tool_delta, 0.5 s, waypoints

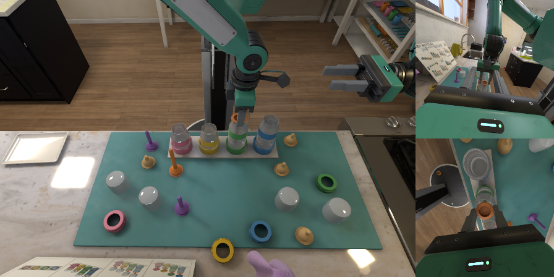R 82 500 454, -1 100 0, -2 0 -100, 40. L 275 341 422, -100 -1 1, 1 0 100, 40. Base. Camera 668, -2 80 60, 100 2 0

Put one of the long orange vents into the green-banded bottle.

R500500505500500500520 L500500500500499499500 B500500500
